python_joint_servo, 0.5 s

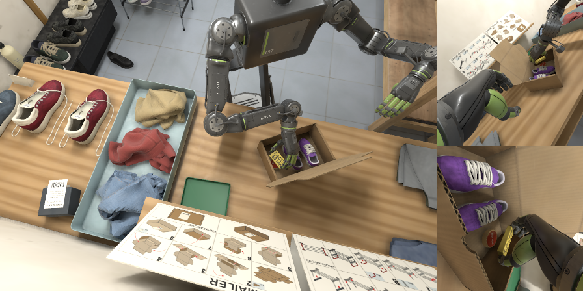R joints 59 23 -87 113 9 -105 45, 462 -95 75, 23 -58 -78, 93 36 0, 68, tips 17 6 124, 21 92 125, 4 87 125, -12 84 122, -28 86 110. L joints 14 49 17 107 101 -85 -41, 423 307 232, 20 -36 -91, -45 79 -41, 49, tips 15 -15 124, 21 -79 125, 4 -79 125, -12 -80 122, -27 -81 109. Torso joints 431. Base. Camera 685 -418 1078, -33 9 -94, 29 96 -1
right.servo_j([1.024, 0.399, -1.513, 1.969, 0.157, -1.826, 0.793])
right.gripper.move(0.068)
right.move_thumb(0.017, 0.006, 0.124)
right.move_index(0.021, 0.092, 0.125)
right.move_middle(0.004, 0.087, 0.125)
right.move_ring(-0.012, 0.084, 0.122)
right.move_little(-0.028, 0.086, 0.110)
left.servo_j([0.248, 0.859, 0.295, 1.876, 1.757, -1.491, -0.723])
left.gripper.move(0.049)
left.move_thumb(0.015, -0.015, 0.124)
left.move_index(0.021, -0.079, 0.125)
left.move_middle(0.004, -0.079, 0.125)
left.move_ring(-0.012, -0.080, 0.122)
left.move_little(-0.027, -0.081, 0.109)
torso.move(0.431)
base.move(0.000, 0.000, 0.000)

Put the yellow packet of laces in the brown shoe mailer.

right.servo_j([0.981, 0.397, -1.566, 1.905, 0.104, -1.755, 0.836])
right.gripper.move(0.053)
right.move_thumb(0.016, 0.014, 0.124)
right.move_index(0.020, 0.085, 0.125)
left.servo_j([0.243, 0.856, 0.296, 1.875, 1.755, -1.489, -0.727])
left.move_thumb(0.016, -0.015, 0.124)
torso.move(0.433)
